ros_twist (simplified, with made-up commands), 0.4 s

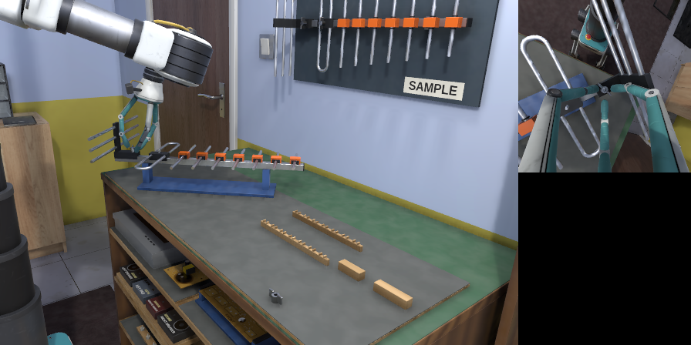R 400 62 124, -27 14 -95, 14 98 11, 27, tips 0 -20 200, 18 10 199, -17 10 199. Base. Camera -57 -1120 453, 58 75 -32, 79 -61 2

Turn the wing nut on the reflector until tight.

twist: {linear: {x: 0.001, y: -0.006, z: 0.000}, angular: {x: -0.08, y: -0.07, z: -0.65}}
gripper: {position: 0.014}
thumb: {thumb_x: 0.000, thumb_y: 0.006, thumb_z: 0.001}
index: {index_x: -0.005, index_y: -0.003, index_z: 0.001}
middle: {middle_x: 0.004, middle_y: -0.003, middle_z: 0.001}
cmd_vel: {linear: {x: 0.000, y: 0.000}, angular: {z: 0.000}}
